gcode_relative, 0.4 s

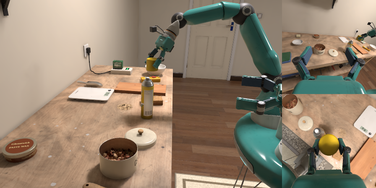R 607 -163 1119, 47 41 -78, 65 -76 0, 53. L 361 316 1187, 94 -34 -7, -32 -93 18, 96. Camera 528 835 1377, 12 -92 -38, -99 -13 2

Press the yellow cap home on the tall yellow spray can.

T1 G91 G1 X3.6 Y22.1 Z-0.3 A0.0 B0.0 C0.0 S49.6
